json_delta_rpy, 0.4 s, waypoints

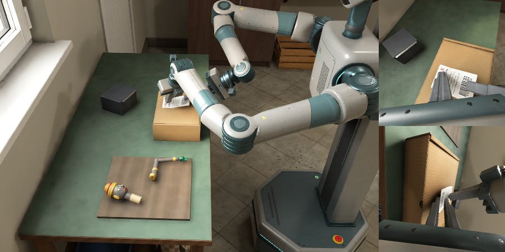R 638 -27 104, 85 -1 -53, 53 -1 85, 13. L 723 -27 100, 25 -49 -84, -89 -46 0, 0. Base. Camera 612 1220 967, 1 -78 -63, -100 -2 0

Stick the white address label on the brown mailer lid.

{"right": {"position": {"x": 0.4, "y": 0.3, "z": -0.5}, "rotation": {"roll": 0.0, "pitch": 0.1, "yaw": 0.0}}, "left": {"position": {"x": -0.1, "y": 0.0, "z": -6.4}, "rotation": {"roll": 0.2, "pitch": 0.3, "yaw": 0.0}}}
